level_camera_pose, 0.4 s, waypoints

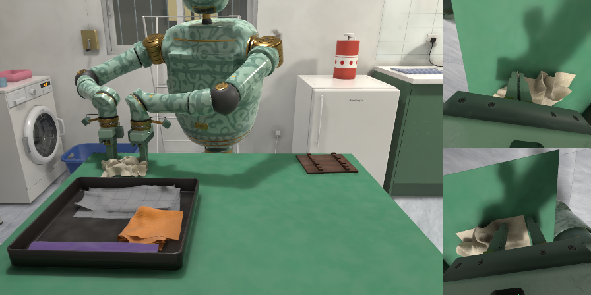R -392 467 1129, 0 100 -2, -4 2 100, 41. L -271 466 1096, 0 100 0, -10 0 -99, 3. Base. Camera 479, 0 36 93, 100 1 0
R402617532500600498496502600041 L432617524500600500490500401003 B500500500

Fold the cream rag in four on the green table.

R402617531500600499496501600033 L432617524500600500490500401006
